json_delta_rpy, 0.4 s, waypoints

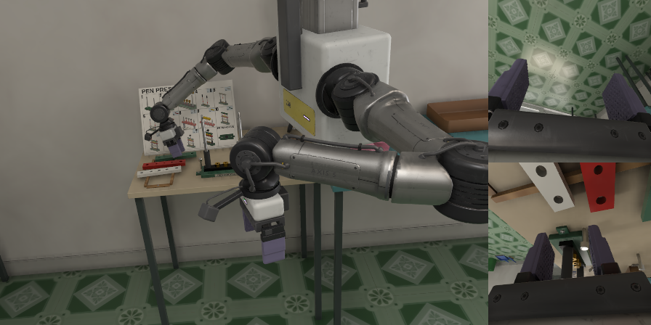R 349 -629 848, -24 20 -95, -37 -92 -10, 45. L 340 420 1120, 0 0 -100, 0 -100 0, 94. Base. Camera 545 1091 1628, -23 -86 -45, -95 30 -8

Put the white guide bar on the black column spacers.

{"right": {"position": {"x": 86.9, "y": -1.1, "z": -5.8}, "rotation": {"roll": -12.0, "pitch": -13.6, "yaw": 13.4}}, "left": {"position": {"x": 0.0, "y": 0.1, "z": 0.1}}, "base": {"forward": -0.1, "left": 0.0, "turn_left": 0.0}}
